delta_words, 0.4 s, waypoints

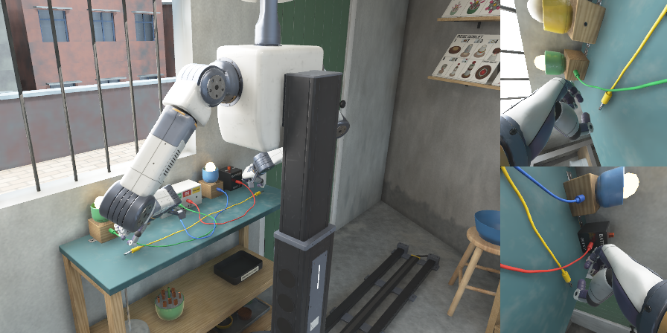R 35 663 1602, 34 79 52, -83 0 55, 13, tips 18 27 106, 17 67 107, 7 43 74, -10 40 67, -21 39 59. L -405 664 1096, -45 79 -42, 68 0 -73, 13, tips 18 -27 106, 17 -67 108, 6 -43 74, -10 -40 66, -21 -39 60. Base. Camera 711, 0 34 94, 100 -1 0

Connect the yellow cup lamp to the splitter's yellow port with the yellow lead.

R right 21 down 4 away 20 cw 6 open 1t500500500i500500500m500500500r500500500l500500499 L right 3 down 3 near 3 ccw 6 open 1t500500500i501500500m500500500r500500500l500500500 B500500500
